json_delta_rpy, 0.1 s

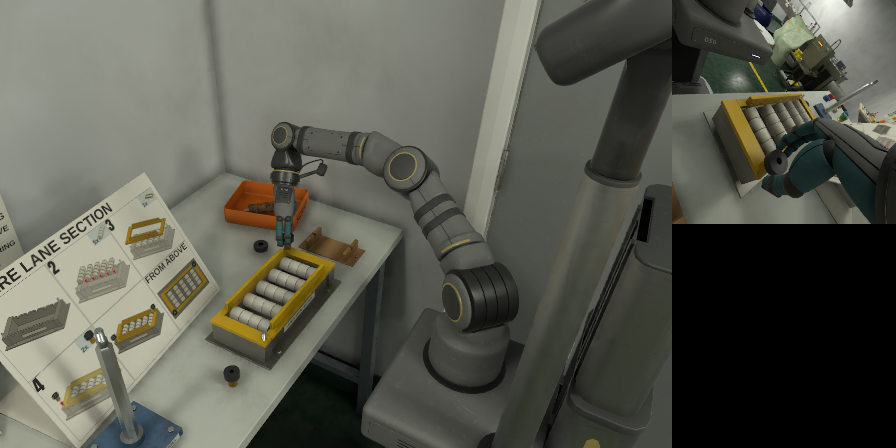R 513 -97 854, 1 0 -100, -37 93 -1, 35, tips 12 15 105, 20 63 105, 6 63 105. Base. Camera -45 705 1582, 39 -72 -58, -87 -49 3

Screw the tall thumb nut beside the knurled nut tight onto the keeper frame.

{"arm": {"position": {"x": -0.1, "y": -0.2, "z": -0.3}, "rotation": {"roll": 0.1, "pitch": 0.1, "yaw": 0.9}}}
